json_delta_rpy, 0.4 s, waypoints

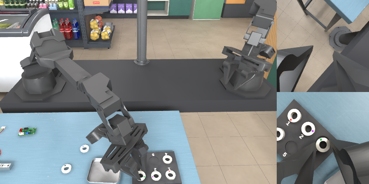R 542 -34 22, 20 33 -92, 86 -51 0, 25. L 300 277 140, 11 -23 -97, -90 -44 0, 38. Camera 872 -45 488, -84 2 -55, 2 100 0

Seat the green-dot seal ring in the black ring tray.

{"right": {"position": {"x": 2.1, "y": 3.9, "z": 0.0}, "rotation": {"roll": 0.0, "pitch": 0.1, "yaw": -0.1}, "grip": 0.31}, "left": {"position": {"x": 0.2, "y": -0.2, "z": 0.2}, "grip": 0.57}}
